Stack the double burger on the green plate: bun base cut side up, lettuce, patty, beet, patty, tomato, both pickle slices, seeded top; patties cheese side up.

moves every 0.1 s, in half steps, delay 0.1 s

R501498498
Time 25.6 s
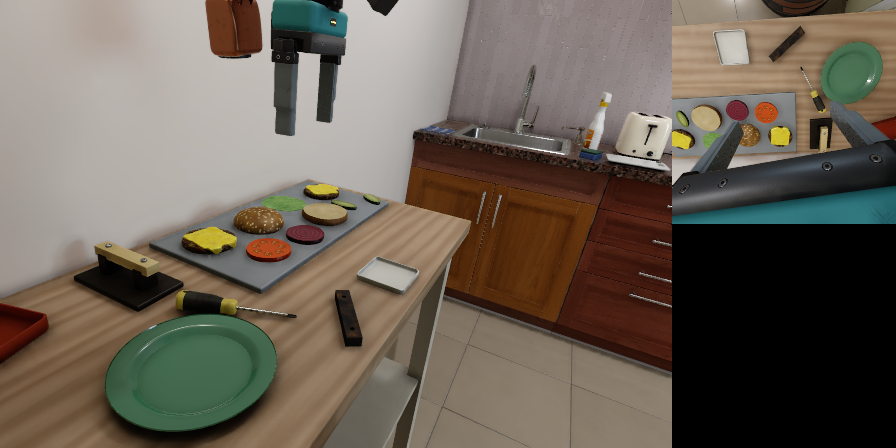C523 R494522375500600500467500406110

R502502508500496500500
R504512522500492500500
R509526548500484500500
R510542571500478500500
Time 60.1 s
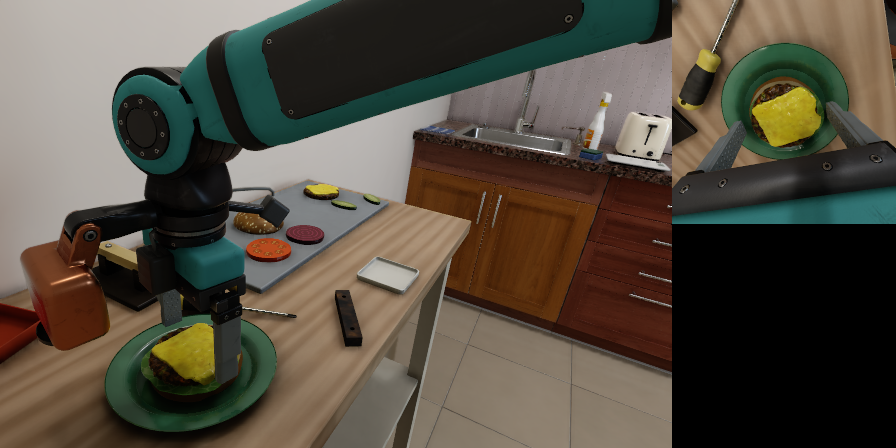C523 R472573335500600500571500430102

R524458583500510500500
R530468611500510500488
R535480630500510500500
R539488640500510500496
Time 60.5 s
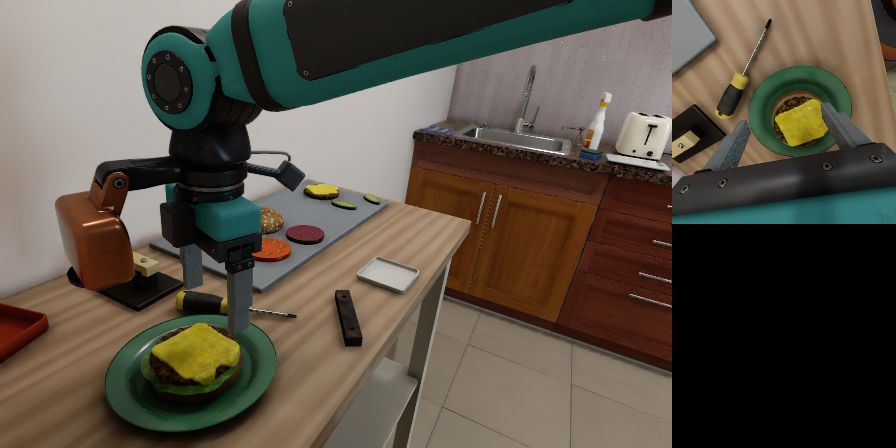C523 R475566348500600500568500426090

R541494644500510500500
R542498647502510501500
R542500647503510499500
R541500649503512499500
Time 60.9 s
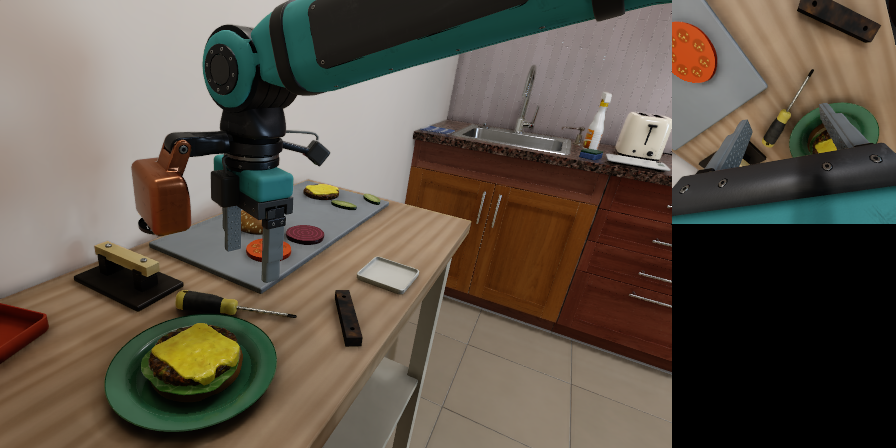C523 R481566371500600499564500423086

R542500647503512499500
R540500646503510499500
R541502641503510499500
R538504638503510499500
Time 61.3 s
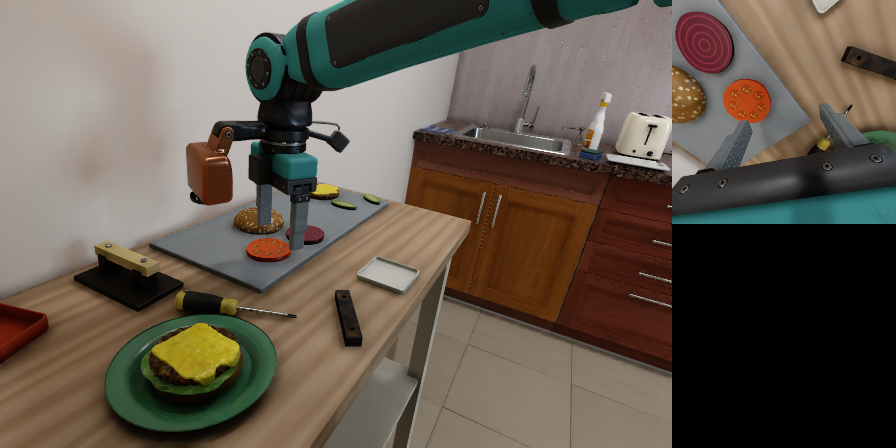C523 R487566394500600500559500419086

R534508624500510500500
R532510607500510500500
R524516583500508500500
R519518562503508499500
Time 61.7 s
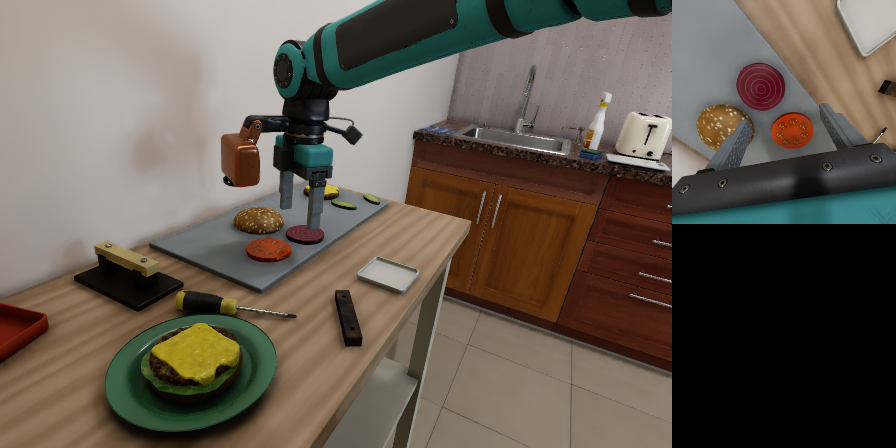C523 R492567414500600499554499416086

R513514536
R507508517
hold
hold
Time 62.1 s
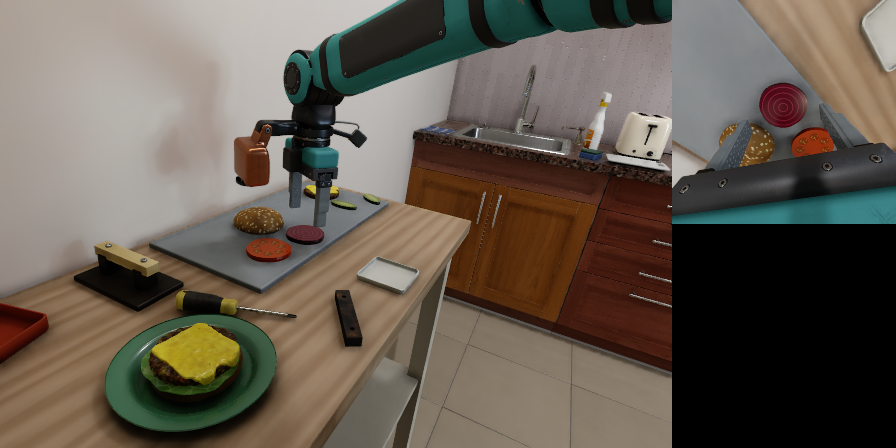C523 R494570420500600500552500414086

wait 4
R499496497
hold
hold
R501512498
R502528496
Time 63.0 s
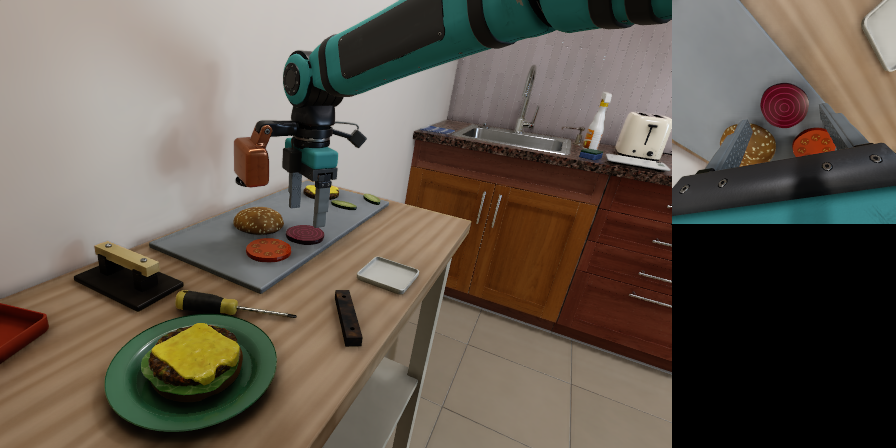C523 R494570420500600500552500414086

R502542496
R502546496
R501540498
R501530498
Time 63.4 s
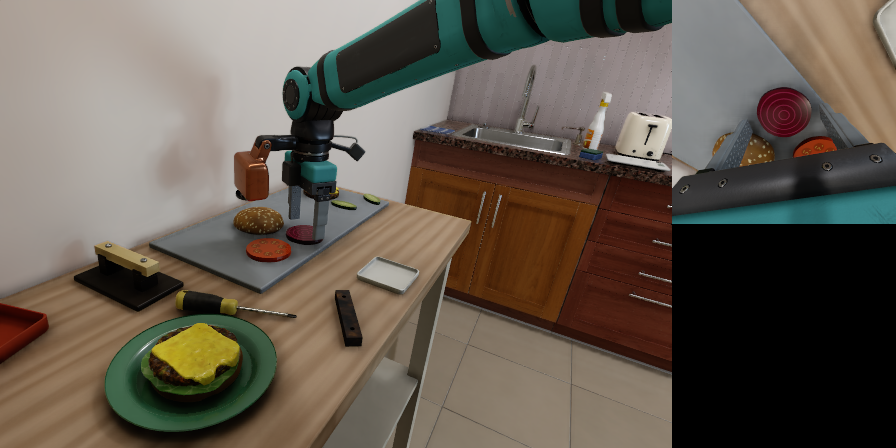C523 R494577420500600500552500414086

hold
hold
R501500498
R501498498500500500478
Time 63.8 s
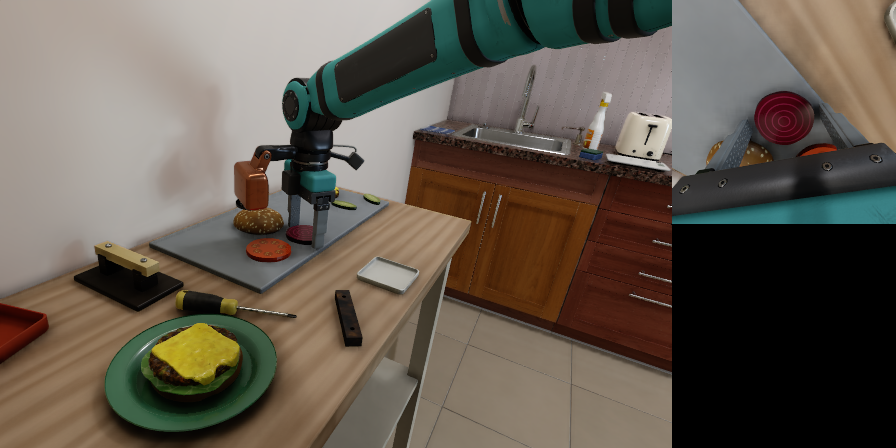C523 R494580420500600500552500414086

hold
hold
R501498498500500500497
hold
